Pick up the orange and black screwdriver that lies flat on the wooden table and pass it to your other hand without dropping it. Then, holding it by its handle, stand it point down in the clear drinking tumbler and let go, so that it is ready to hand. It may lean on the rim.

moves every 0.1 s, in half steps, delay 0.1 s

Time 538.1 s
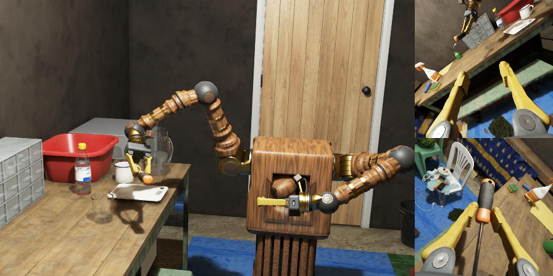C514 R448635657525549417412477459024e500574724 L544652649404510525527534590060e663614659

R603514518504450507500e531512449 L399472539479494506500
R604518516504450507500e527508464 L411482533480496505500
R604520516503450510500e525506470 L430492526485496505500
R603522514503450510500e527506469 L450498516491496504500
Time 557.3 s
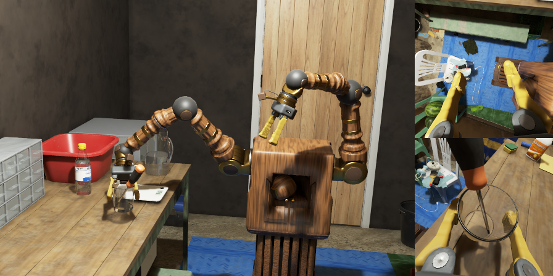C514 R424664676509554416401500489083e479589718 L551603660460591491475499597075e630568717

R415538522499530503500
R444546517499522503500
R467550510501514502500
R487544504500508500500
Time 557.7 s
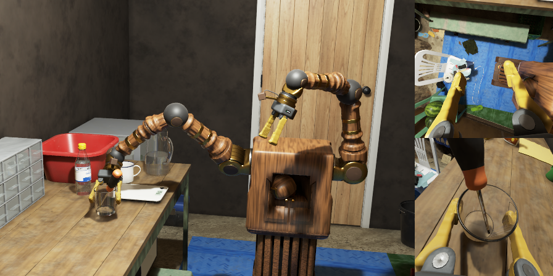C514 R408670680495554416400500506083e471595720 L551603660460591491475499597075e630568717

R496532502
R502518504
R502508504
hold
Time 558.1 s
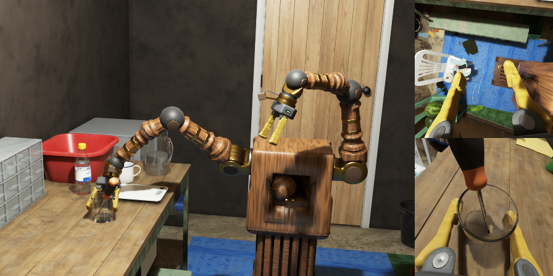C514 R406676680492554416400500510083e468598721 L551603660460591491475499597075e630568717

R501502502500500500500
hold
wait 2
L502492508
L501490511
